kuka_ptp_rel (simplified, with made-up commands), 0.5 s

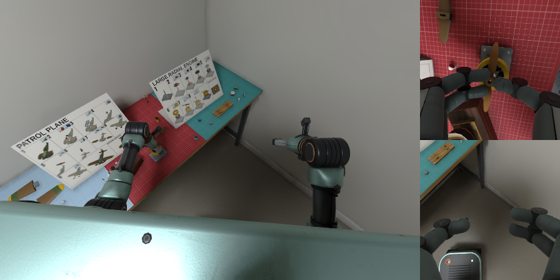R joints -11 7 136 2 -88 92, 459 -265 318, 60 -5 -80, 1 -100 8, 48, tips 0 -34 129, 12 32 130, -12 31 131. L joints 8 11 80 9 -76 50, 510 322 89, 21 4 -98, -60 -78 -16, 5, tips 0 13 130, 12 -8 130, -12 -9 130. Torso joints 937. Base. Camera 120 5 863, 50 4 -86, 8 -100 0

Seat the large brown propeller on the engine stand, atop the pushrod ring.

R: PTP_REL {A1 0.02, A2 0.06, A3 -0.03, A4 0.05, A5 0.01, A6 0.04}
R: GRIP(48.0)
L: PTP_REL {A1 -0.34, A2 0.62, A3 0.19, A4 1.04, A5 0.55, A6 0.42}
L: GRIP(0.0)
